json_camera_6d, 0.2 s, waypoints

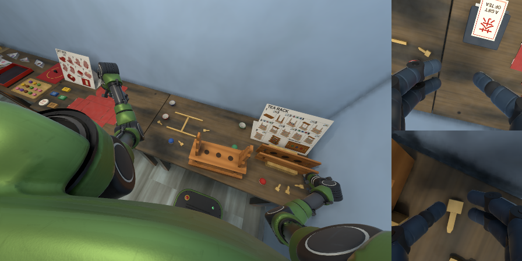R 720 350 838, 37 53 76, 13 78 -61, 24, tips 0 -21 145, 12 20 147, -12 20 146. L -482 -193 851, 8 52 85, -97 -16 18, 36, tips 0 27 145, 12 -26 147, -12 -25 146. Base. Camera 1720, 0 -51 -86
{"right": {"position": [0.720, 0.350, 0.838], "rotation": [0.918, -0.330, -0.221, 0.133, 0.779, -0.612], "gripper": 0.024, "thumb": [0.000, -0.021, 0.145], "index": [0.012, 0.020, 0.147], "middle": [-0.012, 0.020, 0.146]}, "left": {"position": [-0.482, -0.193, 0.851], "rotation": [-0.230, 0.839, -0.494, -0.970, -0.158, 0.183], "gripper": 0.036, "thumb": [0.000, 0.027, 0.145], "index": [0.012, -0.026, 0.147], "middle": [-0.012, -0.025, 0.146]}, "base": [0.000, 0.000, 0.000]}

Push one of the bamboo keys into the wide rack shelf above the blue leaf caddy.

{"right": {"position": [0.719, 0.372, 0.874], "rotation": [0.919, -0.330, -0.215, 0.136, 0.778, -0.613], "gripper": 0.036, "thumb": [0.000, -0.027, 0.145], "index": [0.012, 0.026, 0.147], "middle": [-0.012, 0.026, 0.146]}, "left": {"position": [-0.483, -0.193, 0.851], "rotation": [-0.233, 0.838, -0.493, -0.969, -0.160, 0.186], "gripper": 0.036, "thumb": [0.000, 0.028, 0.146], "index": [0.012, -0.026, 0.146], "middle": [-0.012, -0.026, 0.146]}, "base": [-0.001, -0.001, 0.000]}
